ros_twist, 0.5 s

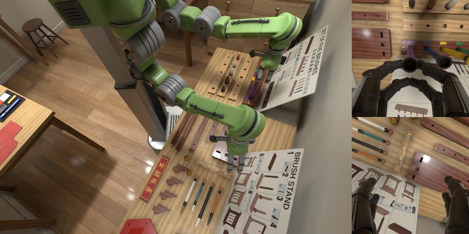R 385 -447 177, 0 0 -100, 0 100 0, 126, tips 18 -74 147, 18 74 147, -18 74 147, -18 -74 147. L 549 -98 186, -1 -1 -100, 40 92 -1, 20, tips 19 17 146, 18 -19 146, -18 -5 141, -18 4 140. Base. Camera 279 -664 866, -16 47 -87, 99 7 -15

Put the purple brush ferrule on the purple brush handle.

right_twist: {linear: {x: -0.002, y: 0.000, z: 0.001}, angular: {x: 0.00, y: 0.00, z: 0.00}}
right_gripper: {position: 0.126}
right_thumb: {thumb_x: 0.000, thumb_y: 0.000, thumb_z: 0.000}
right_index: {index_x: 0.000, index_y: 0.000, index_z: 0.000}
right_middle: {middle_x: 0.000, middle_y: 0.000, middle_z: 0.000}
right_ring: {ring_x: 0.000, ring_y: 0.000, ring_z: 0.000}
left_twist: {linear: {x: -0.003, y: 0.000, z: 0.010}, angular: {x: 0.00, y: 0.00, z: 0.00}}
left_gripper: {position: 0.005}
left_thumb: {thumb_x: 0.000, thumb_y: 0.000, thumb_z: 0.000}
left_index: {index_x: 0.000, index_y: 0.000, index_z: 0.000}
left_middle: {middle_x: 0.000, middle_y: 0.000, middle_z: 0.000}
left_ring: {ring_x: 0.000, ring_y: 0.000, ring_z: 0.000}
cmd_vel: {linear: {x: 0.000, y: 0.000}, angular: {z: 0.000}}
